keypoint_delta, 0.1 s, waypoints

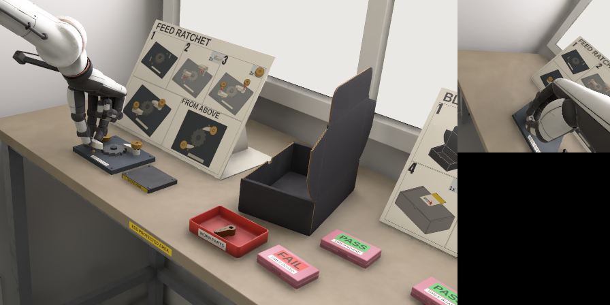R -282 578 1339, 0 100 0, 34 0 94, 7, tips 21 52 176, 33 80 177, 9 79 178, -15 61 79, -31 59 72. Camera 625, 3 41 91, 100 -7 0

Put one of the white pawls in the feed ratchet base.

R500499499502501509497501496t501514496i499493498m500493497r500500500l501499500
